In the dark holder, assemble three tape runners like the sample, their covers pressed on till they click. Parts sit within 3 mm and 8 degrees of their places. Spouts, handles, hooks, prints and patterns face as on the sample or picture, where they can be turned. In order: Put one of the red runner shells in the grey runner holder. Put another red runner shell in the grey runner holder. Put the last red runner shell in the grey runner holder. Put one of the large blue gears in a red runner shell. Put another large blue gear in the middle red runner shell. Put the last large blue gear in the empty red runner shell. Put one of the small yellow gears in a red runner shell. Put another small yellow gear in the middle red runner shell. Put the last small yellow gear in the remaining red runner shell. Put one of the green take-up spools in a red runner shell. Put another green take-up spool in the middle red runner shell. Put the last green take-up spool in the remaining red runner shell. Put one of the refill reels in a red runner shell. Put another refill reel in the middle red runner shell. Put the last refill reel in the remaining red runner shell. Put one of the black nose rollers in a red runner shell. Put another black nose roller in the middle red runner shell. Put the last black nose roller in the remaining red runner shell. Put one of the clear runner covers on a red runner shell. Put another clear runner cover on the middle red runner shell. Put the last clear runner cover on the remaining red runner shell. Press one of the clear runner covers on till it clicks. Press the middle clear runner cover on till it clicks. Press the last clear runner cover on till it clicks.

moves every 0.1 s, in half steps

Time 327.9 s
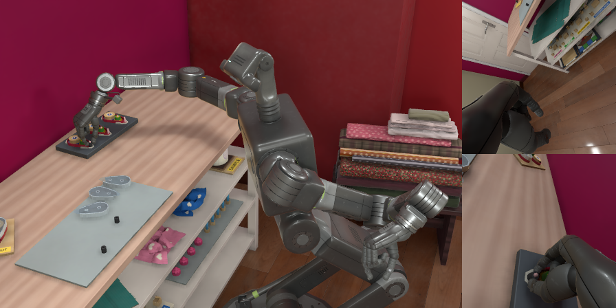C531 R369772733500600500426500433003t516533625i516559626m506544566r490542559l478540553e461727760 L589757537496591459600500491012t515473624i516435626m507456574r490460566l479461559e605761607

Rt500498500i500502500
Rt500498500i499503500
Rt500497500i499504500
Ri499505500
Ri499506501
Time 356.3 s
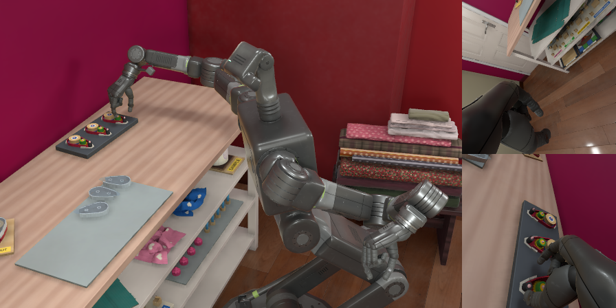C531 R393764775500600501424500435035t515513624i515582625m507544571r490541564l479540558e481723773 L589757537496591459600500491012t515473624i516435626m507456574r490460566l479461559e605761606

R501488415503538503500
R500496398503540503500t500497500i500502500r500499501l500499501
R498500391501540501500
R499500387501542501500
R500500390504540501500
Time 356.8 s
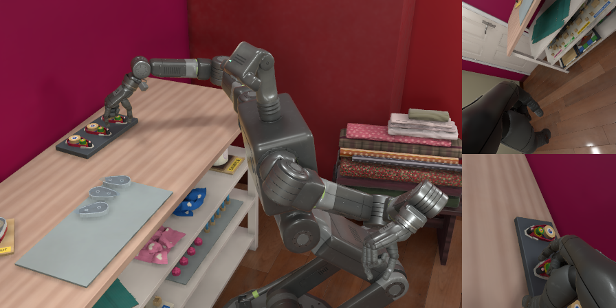C531 R393763749498600505406500465041t515508624i515586625m507543574r490540566l478539559e490723777 L589757537496591459600500491012t515473624i516435626m507456574r490460566l479461559e605761606

R500498390504542501500e474494493
R498498388503542500500e460490485
R497498390503542500500e443488476
R498500391503542500500e430492467
R498500391504542501500e420486455
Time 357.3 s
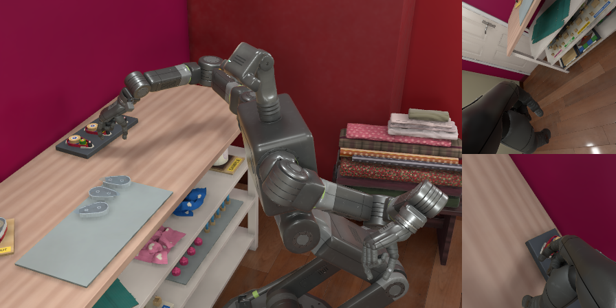C531 R393763722500600508400500500041t515508624i515586625m507543574r490540566l478539559e478721772 L589757537497591459600500491012t515473624i516435626m507456574r490460566l479461559e605761606

R498498391504542501500
R500498390504540498500
R498502391503540497500
R497500393504542498500
R498500391504542498500e411486393
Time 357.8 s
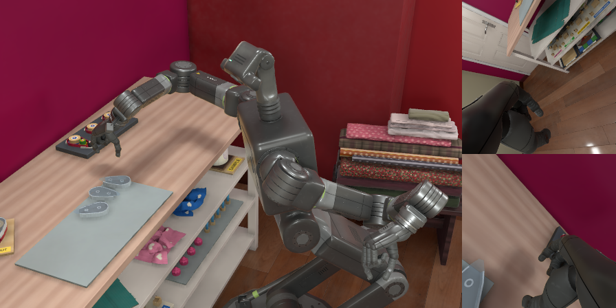C531 R393763695504599511406500535041t515508624i515586625m507543574r490540566l478539559e454719753 L589757537496591459600500491012t515473624i516435626m507456574r490460566l479461559e605761607

R497498390504540498500e420482385
R498498391504540498500e431476376
R498498391503540497500e445462370
R500502392504542496500e457448359
R497500393504542496500e472444357
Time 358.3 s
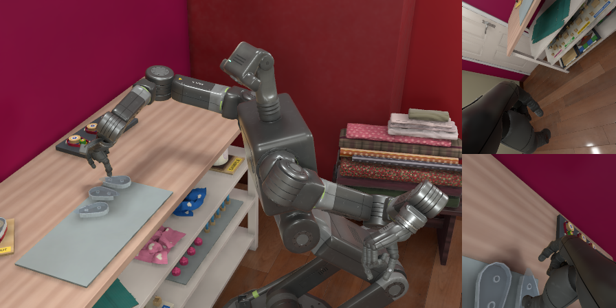C531 R393763668511599512425500566041t515508624i515586625m507543574r490540566l478539559e438711721 L589757537496591459600500491012t515473624i516435626m507456574r490460566l479461559e605761607

R497502393503540497500e485452352
R497504393503540497500e496472351
R497510395501540499500e501510358
R496518405503540497500e507542366
R496524421503538497500e513554377
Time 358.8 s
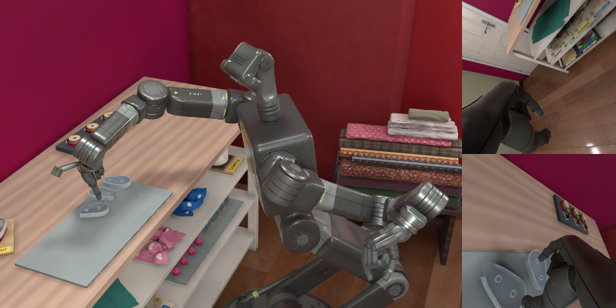C531 R392765641518598510453500588041t515508624i515586625m507543574r490540566l478539559e436708685 L589757537496591459600500491012t515473624i516435626m507456574r490460566l479461559e605761607

R498522445501532499500
R500516470500522500500
R498508490499512499500
hold
hold
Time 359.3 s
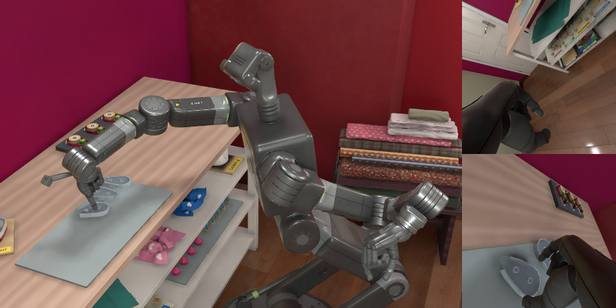C531 R392768635520598507465500594041t515508624i515586625m507543574r490540566l478539559e439715671 L589757537496591459600500491012t515473624i516435626m507456574r490460566l479461559e605761607

hold
hold
hold
R497500503
R497502506
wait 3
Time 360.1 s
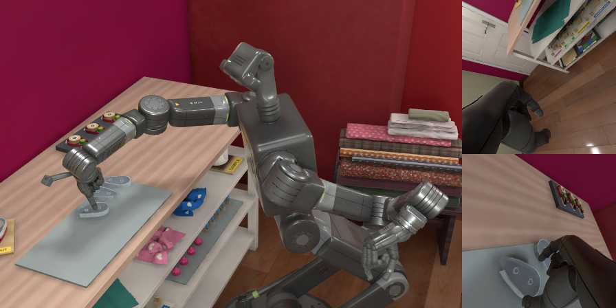C531 R392769636520598507465500594041t515508624i515586625m507543574r490540566l478539559e438715671 L589757537496591459600500491012t515473624i516435626m507456574r490460566l479461559e605761607

R499506501
R499514501500498500500
R499522501
R499526501
R499524501
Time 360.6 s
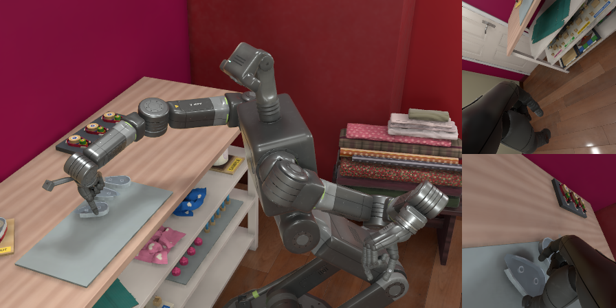C531 R392773636520598507464500593041t515508624i515586625m507543574r490540566l478539559e438717672 L589757537496591459600500491012t515473624i516435626m507456574r490460566l479461559e605761607

R499520501
R499516501
R499510501
R499504501
hold
Rt500506500i500494500
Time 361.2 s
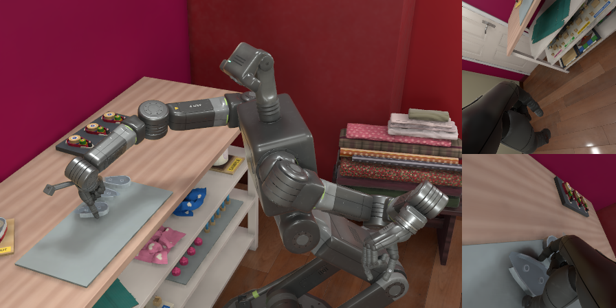C531 R392776636520598507464500593041t515508624i515586625m507543574r490540566l478539559e438719671 L589757537496591459600500491012t515473624i516435626m507456574r490460566l479461559e605761607

hold
Ri500495500
Rt500504500i500495500
Rt500501500i500498500
Rt500505500i500494500m500500499r500500499l501500499
Rt501510499i501490499m500500497r500500497l501500497
hold
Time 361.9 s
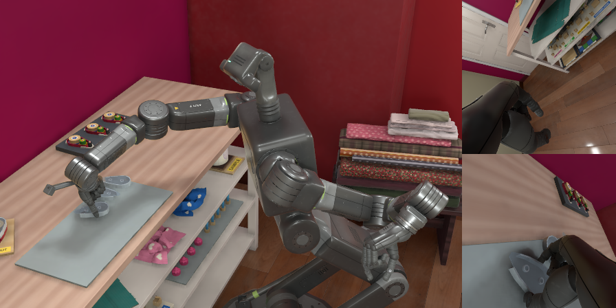C531 R392776636520598507464500593032t515514624i515578625m507544572r491540564l479539557e438719671 L589757537496591459600500491012t515473624i516435626m507456574r490460566l479461559e605761607

R499494501t501511499i501489499m500500497r500500497l501500497
R499486501m500500497r500500497l501501497
R499472501500498500500t500511499m500500497
R497458503500496500500m500500497r499500497l500500498
R495452512500488500500m500500497l500500498
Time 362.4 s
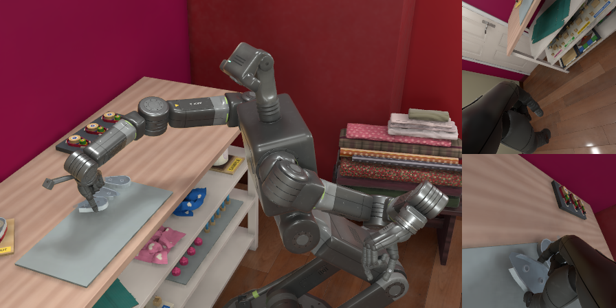C531 R392770636519598508463500593032t515514624i515578626m507544567r490540559l479539554e438716672 L589757537496591459600500491012t515473624i516435626m507456574r490460566l479461559e605761607

R491452525500476500500m500500497r500501497e492458541
R487462539500468500500e492446557
R482474553500462500500t501511499m500500497l500501499e491450573
R477488562499460499500e490466580
R475496567499460499500m500501498r499501499l500501499e493474585
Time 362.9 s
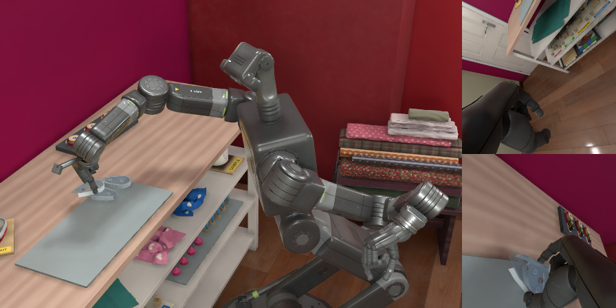C531 R388763648516598513436500577032t515514624i515578626m507544563r491541557l479541552e436705687 L589757537496591459600500491012t515473624i516435626m507456574r490460566l479461559e605761607

R475500567500460500500e496484585
R477502565500460500500e502486588
R477498565500462500500m500501500r500502499l500501499
R475500567500462500500
R475498567500460500500
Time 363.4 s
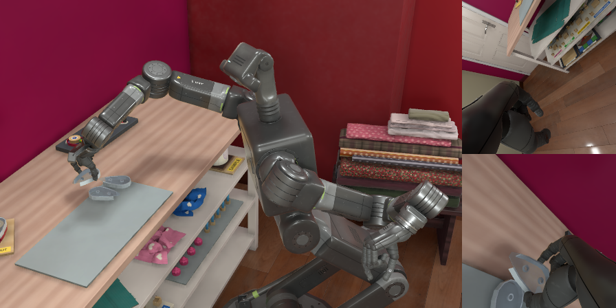C531 R382763665510598518414500551033t515514624i515578626m507545563r490543556l478542551e437702709 L589757537496591459600500491012t515473624i516435626m507456574r490460566l479461559e605761607

R475500567500460500500
R475500567500460500500
R477500565500460500500
R475500567500460500500
R475500567500460500500
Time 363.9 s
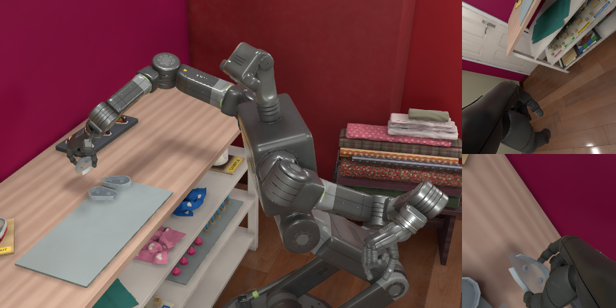C531 R376763682504598521402500517033t515514624i515578626m507545563r490543556l478542550e442703730 L589757537496591459600500491012t515473624i516435626m507456574r490460566l479461559e605761607

R475500567499460501500
R477500565499460501500
R477500565500462500500
R477500565500460500500
R475500567500460500500
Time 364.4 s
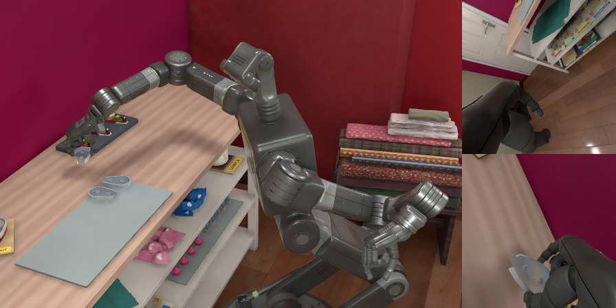C531 R370763698496598520402500482033t515514624i515578626m507545563r490543556l478542550e451708747 L589757537496591459600500491012t515473624i516435626m507456574r490460566l479461559e605761607

R475500567500460500500e531516544
R475500567500460500500e526512534
R477500565500460500500
R477496565500460500500
R477502565500460500500
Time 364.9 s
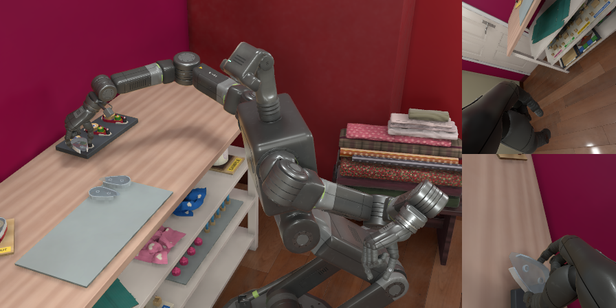C531 R365763716490598518413500450033t515514624i515578626m507545563r490543556l478542550e458712756 L589757537496591459600500491012t515473624i516435626m507456574r490460566l479461559e605761607

R474500565500460500500
R474500565500458500500
R477502562501458501500
R477504562501458501500
R479506559503460500500
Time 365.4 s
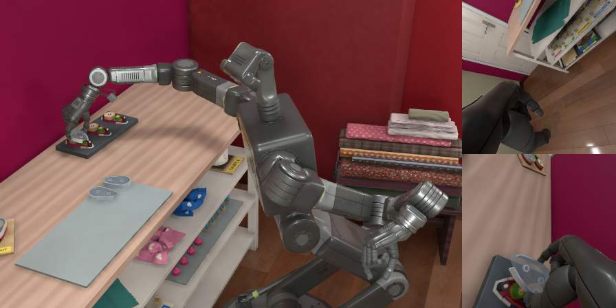C531 R359763732484598513436500423033t515514624i515578626m507545563r490543556l478542550e456718755 L589757537496591459600500491012t515473624i516435626m507456574r490460566l479461559e605761607

R480508549503460500500
R485506535501466501500
R491506519500478500500
R495502509500490500500
hold
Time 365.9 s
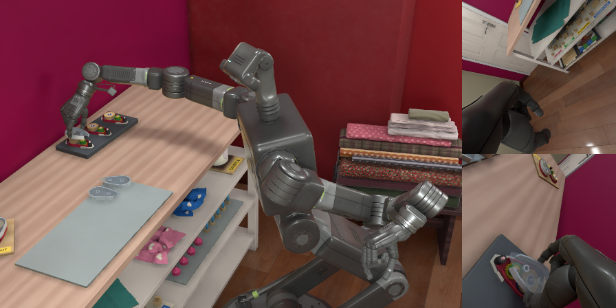C531 R356765739482598509453499411033t515514624i515578626m507545563r490543556l478542550e449721746 L589757537496591459600500491012t515473624i516435626m507456574r490460566l479461559e605761606

hold
hold
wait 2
R498498496
R500498494
R500498494500498500500
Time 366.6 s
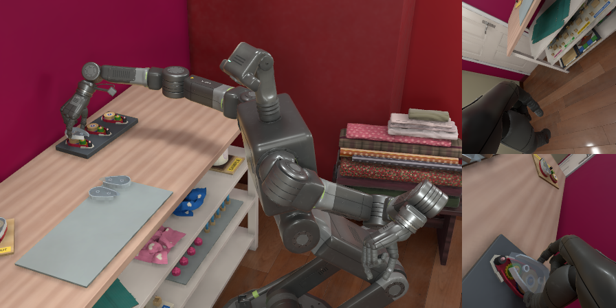C531 R356765739482598509454500411033t515514624i515578626m507545563r490543556l478542550e449721746 L589757537496591459600500491012t515473624i516435626m507456574r490460566l479461559e605761607

hold
hold
R498504496501500501500
R498508496
R500512497501502501500
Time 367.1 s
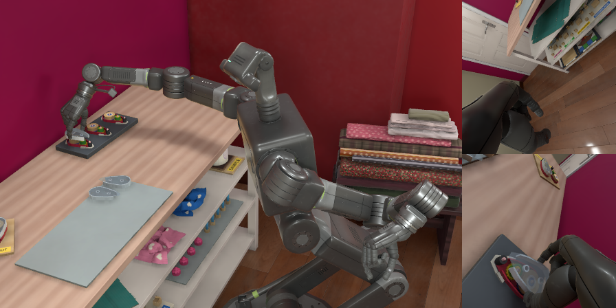C531 R356766738481598510454500411033t515514624i515578626m507545563r490543556l478542550e449721747 L589757537496591459600500491012t515473624i516435626m507456574r490460566l479461559e605761607

R500514497501502501500
R499512499
R497508497
R497506497
R500508497
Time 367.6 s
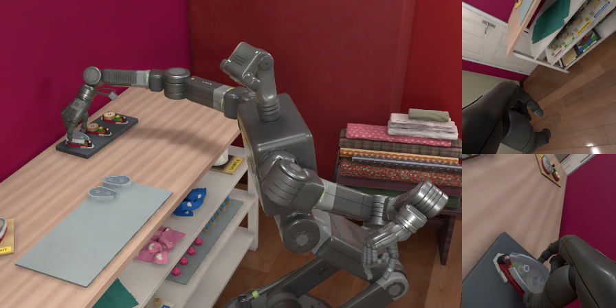C531 R356769738480598510453500412033t515514624i515578626m507545563r490543556l478542550e450723748 L589757537496591459600500491012t515473624i516435626m507456574r490460566l479461559e605761607

R500510497
R500508497e501496501
hold
hold
hold
hold
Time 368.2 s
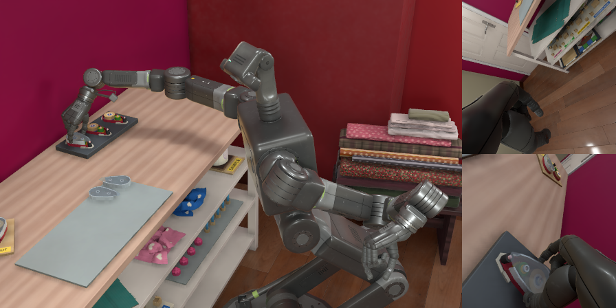C531 R356770738480598510453500412033t515513624i515578625m507545563r490543556l478542550e450722748 L589757537496591459600500491012t515473624i516435626m507456574r490460566l479461559e605761607

Rt500509499i500492499
Rt500503500i500497500
Rt500499500i500501500
Rt500499500i500501500
Rt500498500i500502500
Rt500498500i500502500
Rt500497500i500504500
Rt500498500m500499503r500499502l500499501
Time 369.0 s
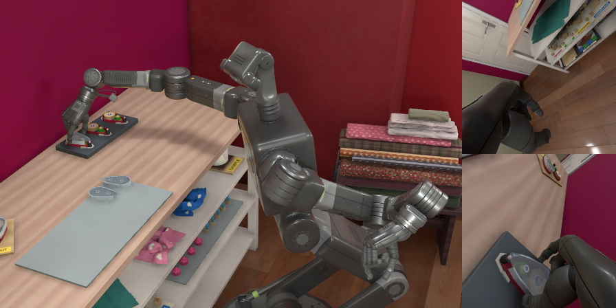C531 R356770738480598510453500412039t515509624i515583626m507545563r490543556l478542551e450722748 L589757537496591459600500491012t515473624i516435626m507456574r490460566l479461559e605761607

R499498499t500499500m500499506r500496504l501498505
R499490499m500500506r500499505l500499504
R498480496t500498500i500503500m500500506r500499503l501498504
R501470490501498501500m500499505r500501504l500499504
R507466480m500499504l501499504
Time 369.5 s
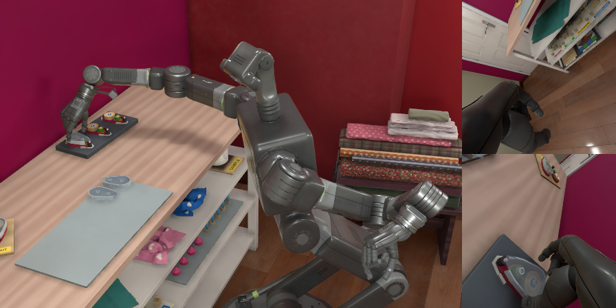C531 R357766737480597510454500411042t515507624i515586626m507544572r490541562l478539557e450721748 L589757537496591459600500491012t515473624i516435626m507456574r490460566l479461559e605761607

R518470459502496504500r500501503
R528482436502494504500r500500502
R538492416503492505500m500500501l500500501
R543496401503492505500r500499501e533490532
R547500394503492505500r500499501e523488523
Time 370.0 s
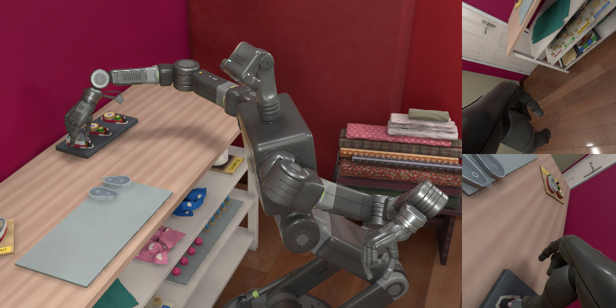C531 R365763719475596512459500409043t515507624i515586626m507543574r490541565l479539560e457719756 L589757537496591459600500491012t515473624i516435626m507456574r490460566l479461559e605761607

R547500394502494504500e515488513
R548500393502492504500e506492505
R547500394502492504500e503488500
R547500394502492507500
R547498394502492507500
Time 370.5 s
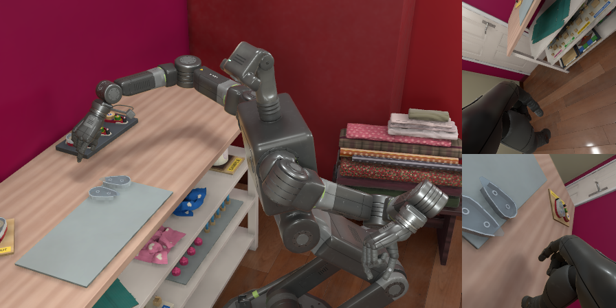C531 R377763692469594512465500406043t515507624i515586626m507543574r490540566l479539560e459716757 L589757537496591459600500491012t515473624i516435626m507456574r490460566l479461559e605761607

R547504394502492504500
R544504394502492504500
R544510397502494504500e474484469
R544514400502494507500e473482465
R541520413502492507500
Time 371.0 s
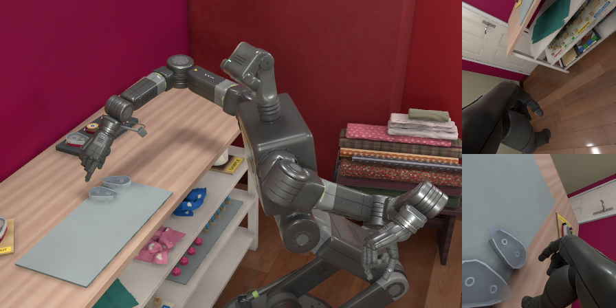C531 R388765666463592512471500404043t515507624i515586626m507543574r490540566l479539560e453713750 L589757537496591459600500491012t515473624i516435626m507456574r490460566l479461559e605761607

R530522430500492506500
R517520457
R510514477500498500500
R502508491500498500500
R499502499
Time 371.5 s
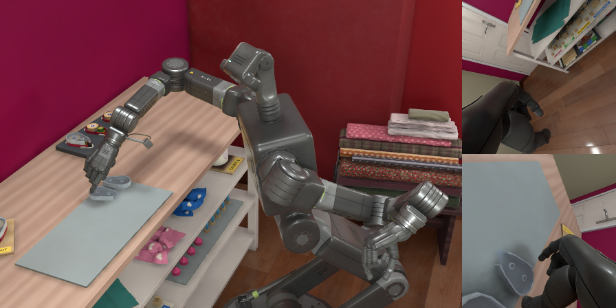C531 R392769658461591510474500403043t515507624i515586626m507543574r490540566l479539560e449713746 L589757537496591459600500491012t515473624i516435626m507456574r490460566l479461559e605761607

hold
hold
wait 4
R499502501
hold
hold
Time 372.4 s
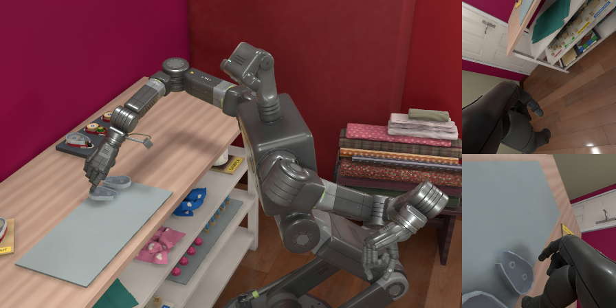C531 R392769658461591510474500403043t515507624i515586626m507543574r490540566l479539560e449714746 L589757537496591459600500491012t515473624i516435626m507456574r490460566l479461559e605761607

hold
R499506499
R499514499
R499522499
R497526500
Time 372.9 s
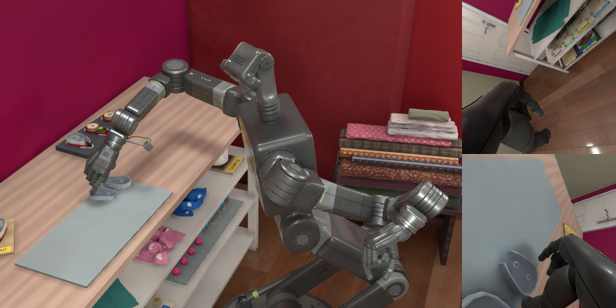C531 R392772658461591510474500403043t515507624i515586626m507543574r490540566l479539560e449715746 L589757537496591459600500491012t515473624i516435626m507456574r490460566l479461559e605761607

R497526500
R497522500
R499516499
R499510499
hold
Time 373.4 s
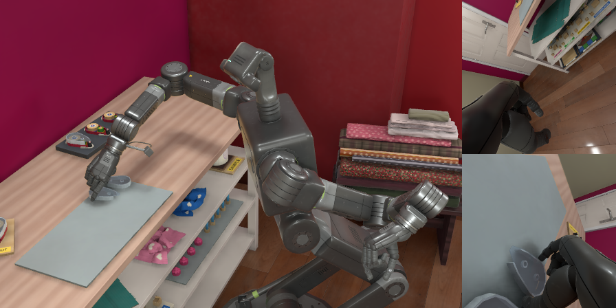C531 R392776658461591510474500403043t515507624i515586626m507543574r490540566l479539560e448717746 L589757537496591459600500491012t515473624i516435626m507456574r490460566l479461559e605761607

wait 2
Rt500504500i500496500
hold
Rt500504500i500496500
Rt500504500i500495500
hold
Rt500499500i500499500
Rt500504500i501496500m500500499l500500499
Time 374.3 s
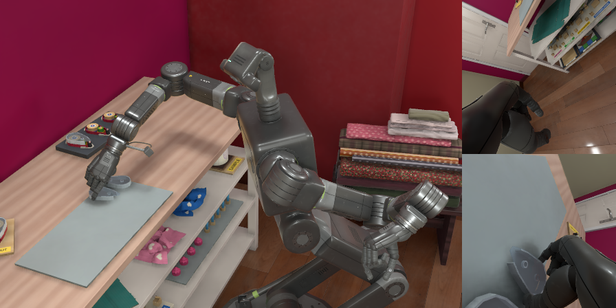C531 R392776658461591510474500403036t515511625i515581626m507543574r490540566l479539560e448717746 L589757537496591459600500491012t515473624i516435626m507456574r490460566l479461559e605761607

Rt500509499i501491499m500500497r500500497l501500497
R497494500t501510499i501491499
R499486501t501511499i501489499m500500497r500500497l501501497
R499472501m500500497r500500497l501500497
R497458503m500500497r500500497l500500498e504476501
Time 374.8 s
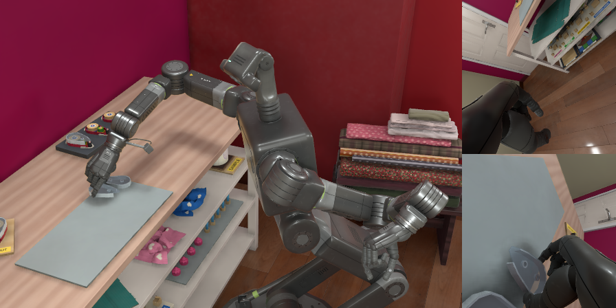C531 R392772659461591510474500403034t515512624i515579626m507544569r490540561l479539555e449716746 L589757537496591459600500491012t515473624i516435626m507456574r490460566l479461559e605761607

R494450516500502500500m500500497r500500497l500500498
R488452537500504500500
R482464562500506500500m500500497r500501497l500501498
R475476585500506500500
R470488602501506499500m500500497l500501498
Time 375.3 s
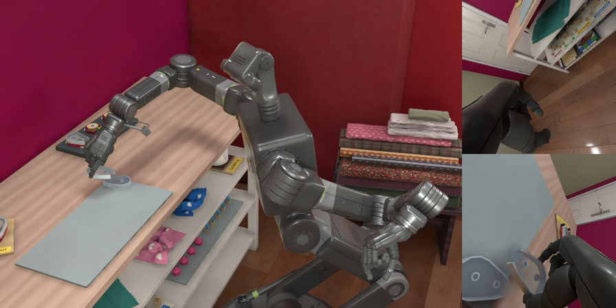C531 R388763673461591512470500405034t515512624i515579626m507544565r491541557l479540552e455713753 L589757537496591459600500491012t515473624i516435626m507456574r490460566l479461559e605761607

R469496609501506499500m500501498r499501499l500501499e548510551
R471498608500506500500e545506543
R471500608500506500500
R471500611500506500500t501511499m500501499r500501499l500501499
R471502611501506499500
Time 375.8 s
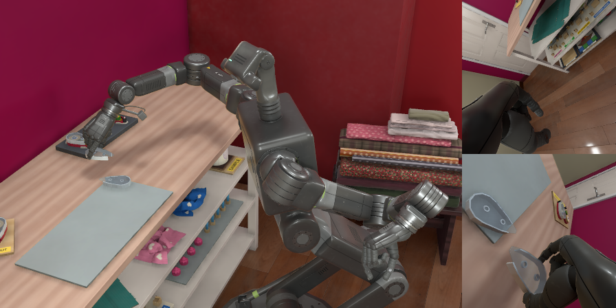C531 R381763701462591514465500406035t516512624i515579626m507545563r490542556l478542551e466716764 L589757537496591459600500491012t515473624i516435626m507456574r490460566l479461559e605761607

R469500609500506500500
R469500607501506501500
R471500608501506501500
R471498608501506499500e513504509
R471498608501506499500e509500505
